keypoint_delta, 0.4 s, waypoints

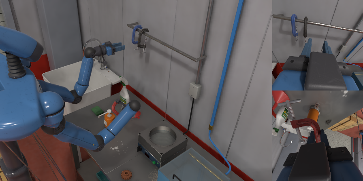R -95 1180 1361, -43 77 47, -36 33 -87, 21. L -89 771 1593, 86 2 50, 50 -1 -86, 40. Camera 1437, 1 58 81, 100 -1 0

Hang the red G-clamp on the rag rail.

R522398558477458520480439563 L480529456504498480513499485
